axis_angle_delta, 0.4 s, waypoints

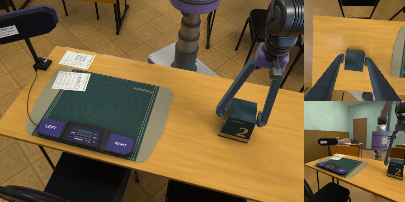R 727 -438 91, 0 1 -100, -81 -59 0, 116. Camera 947 -1011 846, -48 36 -80, 59 81 1

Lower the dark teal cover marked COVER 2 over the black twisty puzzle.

position: 0.0 0.0 1.7; rotation: 0.06 1.00 0.01 0.1; gripper: 14.0
